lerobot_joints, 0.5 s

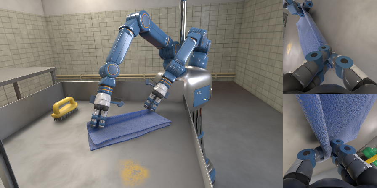R joints 74 36 0 82 20 12 -71, 229 -787 963, 28 -47 -84, 85 -28 44, 3, tips 0 -16 116, 17 9 120, -16 10 120. L joints -62 88 7 56 24 15 -7, 250 -532 967, -2 -71 -70, -70 51 -50, 0, tips 0 4 116, 17 -5 118, -20 -10 120. Torso joints 253. Camera 812 -989 1275, -77 56 -32, 60 80 -4
{"right_j1.pos": 74.2, "right_j2.pos": 35.8, "right_j3.pos": -0.1, "right_j4.pos": 82.1, "right_j5.pos": 19.5, "right_j6.pos": 11.8, "right_j7.pos": -71.4, "right_grip.pos": 2, "right_thumb_x.pos": 0.0, "right_thumb_y.pos": -15.5, "right_thumb_z.pos": 116.0, "right_index_x.pos": 16.6, "right_index_y.pos": 9.1, "right_index_z.pos": 120.1, "right_middle_x.pos": -15.8, "right_middle_y.pos": 10.2, "right_middle_z.pos": 119.9, "left_j1.pos": -62.2, "left_j2.pos": 88.1, "left_j3.pos": 7.0, "left_j4.pos": 56.1, "left_j5.pos": 24.0, "left_j6.pos": 15.1, "left_j7.pos": -6.9, "left_grip.pos": 0, "left_thumb_x.pos": 0.0, "left_thumb_y.pos": 3.5, "left_thumb_z.pos": 115.5, "left_index_x.pos": 16.8, "left_index_y.pos": -4.5, "left_index_z.pos": 118.0, "left_middle_x.pos": -19.6, "left_middle_y.pos": -9.9, "left_middle_z.pos": 120.3, "t1.pos": 252.6}

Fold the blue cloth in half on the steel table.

{"right_j1.pos": 77.4, "right_j2.pos": 33.6, "right_j3.pos": 2.2, "right_j4.pos": 83.8, "right_j5.pos": 19.6, "right_j6.pos": 12.4, "right_j7.pos": -73.3, "right_grip.pos": 52, "right_thumb_x.pos": 0.0, "right_thumb_y.pos": -42.5, "right_thumb_z.pos": 116.0, "right_index_x.pos": 15.6, "right_index_y.pos": 41.1, "right_index_z.pos": 117.1, "right_middle_x.pos": -15.3, "right_middle_y.pos": 41.0, "right_middle_z.pos": 117.7, "left_j1.pos": -62.2, "left_j2.pos": 88.0, "left_j3.pos": 6.8, "left_j4.pos": 56.2, "left_j5.pos": 24.0, "left_j6.pos": 15.2, "left_j7.pos": -6.8, "left_grip.pos": 0, "left_thumb_x.pos": 0.0, "left_thumb_y.pos": -5.1, "left_thumb_z.pos": 109.6, "left_index_x.pos": 15.1, "left_index_y.pos": 2.3, "left_index_z.pos": 114.1, "left_middle_x.pos": -15.0, "left_middle_y.pos": 2.6, "left_middle_z.pos": 114.5, "t1.pos": 252.6}
